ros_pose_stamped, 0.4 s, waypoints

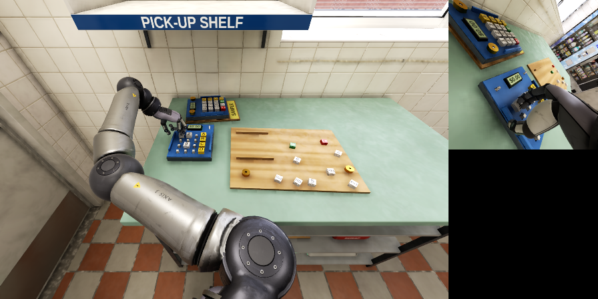R 453 -475 52, 3 1 -100, -85 -53 -3, 33, tips 12 17 104, 19 65 107, 6 61 106, -8 34 55. Base. Head -67 45. Camera 82 -75 465, 28 -66 -70, -92 -39 0
pose: {position: {x: 0.4530, y: -0.4748, z: 0.0524}, orientation: {x: -0.875, y: 0.484, z: -0.010, w: 0.011}}
gripper: {position: 0.0332}
thumb: {thumb_x: 0.0123, thumb_y: 0.0172, thumb_z: 0.1041}
index: {index_x: 0.0192, index_y: 0.0647, index_z: 0.1067}
middle: {middle_x: 0.0056, middle_y: 0.0614, middle_z: 0.1063}
ring: {ring_x: -0.0080, ring_y: 0.0337, ring_z: 0.0552}
base: {forward: 0.0000, left: 0.0000, turn_left: 0.000}
head: {pan: -1.168, tilt: 0.778}

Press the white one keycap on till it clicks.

pose: {position: {x: 0.4522, y: -0.4750, z: 0.0662}, orientation: {x: -0.889, y: 0.458, z: -0.008, w: 0.017}}
gripper: {position: 0.0340}
thumb: {thumb_x: 0.0130, thumb_y: 0.0168, thumb_z: 0.1042}
index: {index_x: 0.0197, index_y: 0.0620, index_z: 0.1056}
middle: {middle_x: 0.0059, middle_y: 0.0635, middle_z: 0.1065}
ring: {ring_x: -0.0080, ring_y: 0.0337, ring_z: 0.0553}
base: {forward: 0.0000, left: -0.0001, turn_left: 0.000}
